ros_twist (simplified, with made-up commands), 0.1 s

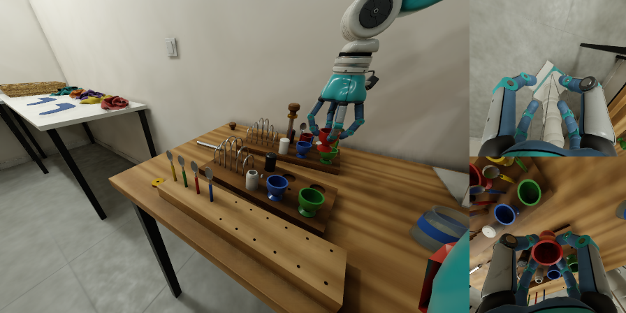R 307 -449 142, 1 0 -100, -56 83 -1, 38, tips 0 -27 122, 26 0 122, 0 25 121, -26 0 122. L 363 316 180, 1 -1 -100, 99 -15 1, 49, tips 0 31 123, 31 0 123, 0 -31 123, -32 0 123. Base. Head -36 30. Camera 149 -53 286, 70 -51 -50, -59 -81 0

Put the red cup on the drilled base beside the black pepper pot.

right_twist: {linear: {x: 0.012, y: 0.038, z: -0.020}, angular: {x: 0.00, y: 0.00, z: 0.17}}
right_gripper: {position: 0.023}
right_thumb: {thumb_x: 0.000, thumb_y: 0.000, thumb_z: 0.000}
right_index: {index_x: 0.000, index_y: 0.000, index_z: 0.000}
right_middle: {middle_x: 0.000, middle_y: 0.000, middle_z: 0.000}
right_ring: {ring_x: 0.000, ring_y: 0.000, ring_z: 0.000}
left_twist: {linear: {x: 0.000, y: 0.000, z: 0.000}, angular: {x: 0.00, y: 0.00, z: 0.00}}
left_gripper: {position: 0.050}
left_thumb: {thumb_x: 0.000, thumb_y: 0.000, thumb_z: 0.000}
left_index: {index_x: 0.000, index_y: 0.000, index_z: 0.000}
left_middle: {middle_x: 0.000, middle_y: 0.000, middle_z: 0.000}
left_ring: {ring_x: 0.000, ring_y: 0.000, ring_z: 0.000}
cmd_vel: {linear: {x: -0.004, y: 0.000}, angular: {z: 0.00}}
head: {pan: 0.00, tilt: 0.00}
